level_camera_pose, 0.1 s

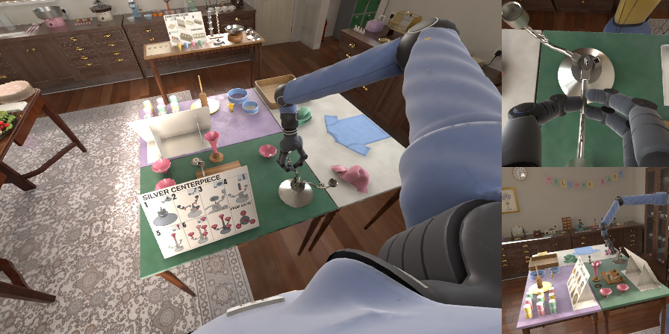R 191 775 646, 14 93 -34, -95 2 -31, 2, tips 0 -15 158, 15 10 160, -15 9 160. Base. Head -24 49. Camera 892, -1 76 65, 100 2 0
R548694412514593466405502469002t500500500i500500500m500500500 B500500500 E500500

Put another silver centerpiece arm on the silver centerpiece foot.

R548694411513593466405502469000t500516489i500487491m500484491
